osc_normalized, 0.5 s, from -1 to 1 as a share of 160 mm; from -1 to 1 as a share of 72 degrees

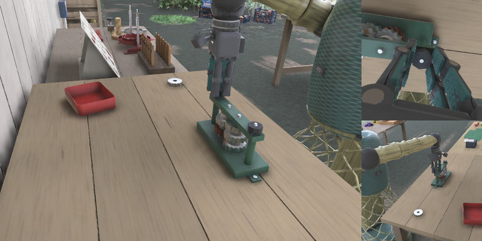R 600 239 132, -1 0 -100, 12 -99 0, 27. Base. Camera 742 909 418, -6 -86 -50, -100 4 4

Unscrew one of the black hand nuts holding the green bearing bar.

[0.000, -0.002, 0.002, 0.002, 0.000, 0.526, 0.97, 0.000, 0.000, 0.000]
